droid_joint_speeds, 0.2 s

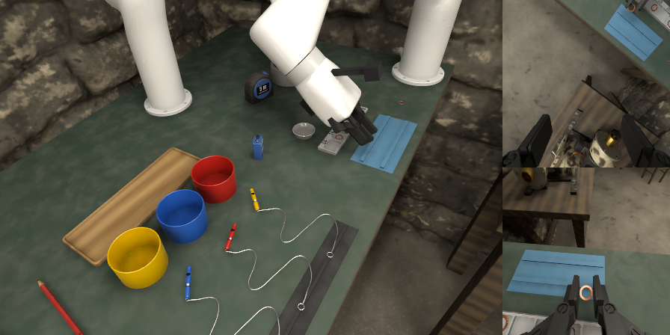R joints 123 31 -59 137 154 24 -129, 330 90 57, 40 62 -68, 84 -55 0, 18. L joints -30 -18 24 135 19 61 -107, 453 324 229, 6 -15 -99, -100 2 -7, 89. Camera 834 -130 470, -72 0 -69, 8 99 -9

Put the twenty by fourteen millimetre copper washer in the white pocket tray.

[0.68, -0.10, -0.16, 0.15, 0.41, -0.23, -0.14, 0.80, 0.00, 0.00, 0.00, 0.00, 0.00, 0.00, 0.00, 0.00]
